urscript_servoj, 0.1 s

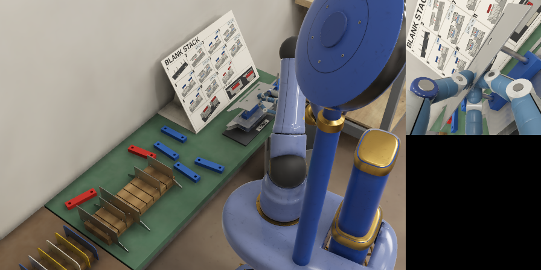R joints 64 41 -31 133 101 100 13, 293 -357 131, 98 -14 -14, -13 2 -99, 0, tips 0 -7 146, 5 4 145, -5 4 145. Torso joints 517. Base. Camera -226 1026 1379, 34 -63 -70, -88 -47 -1
servoj([1.1220, 0.7183, -0.5382, 2.3263, 1.7694, 1.7432, 0.2318])
rq_move(255)
set_thumb([0.000, -0.007, 0.146])
set_index([0.005, 0.004, 0.145])
set_middle([-0.005, 0.004, 0.145])
set_torso([0.517])
set_base([0.000, 0.000, 0.0000])

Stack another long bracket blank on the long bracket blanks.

servoj([1.1518, 0.7555, -0.5031, 2.3192, 1.7745, 1.7420, 0.1963])
rq_move(189)
set_thumb([0.000, 0.020, 0.127])
set_index([-0.026, -0.015, 0.115])
set_middle([0.025, -0.015, 0.115])
set_base([0.000, 0.000, 0.0001])
